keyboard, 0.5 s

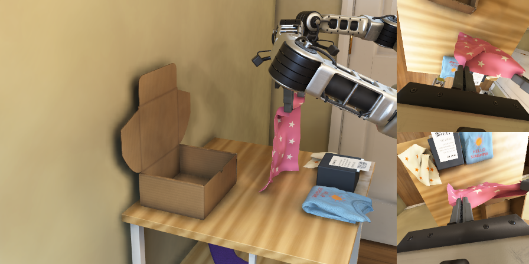R 308 375 1382, -6 99 -13, -41 -14 -90, 2. L 244 376 1242, 6 99 12, 41 -13 90, 2. Base. Camera 652, 0 34 94, 100 0 0

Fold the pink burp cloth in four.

R> x2 L> x2
